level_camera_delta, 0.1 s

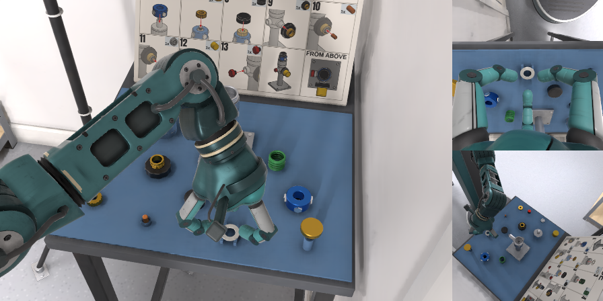R 2 584 385, 0 100 0, -76 0 65, 37, tips 0 -27 136, 23 13 136, -23 13 136. Base. Camera 613, 0 74 67, 100 1 0

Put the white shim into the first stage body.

R502515501501499499501t500500500i500500500m500500500 B500500500
